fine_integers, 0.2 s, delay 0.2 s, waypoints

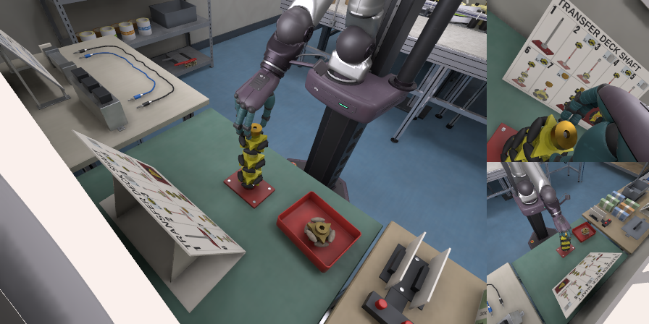R 520 61 248, -1 -1 -100, 99 10 -1, 45, tips 15 17 124, 23 76 126, 6 77 126, -10 40 66, -22 39 59. Camera 853 410 655, -44 -51 -74, -79 61 4
52007,6078,24816,-21054,-23284,140,4489,1473,1671,12437,2326,7639,12566,627,7682,12569,-990,4035,6616,-2163,3939,5946

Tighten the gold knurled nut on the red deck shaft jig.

52124,6077,24960,-14530,-27897,148,4538,1480,1601,12435,2421,7701,12559,652,7719,12568,-991,4038,6631,-2162,3944,5913
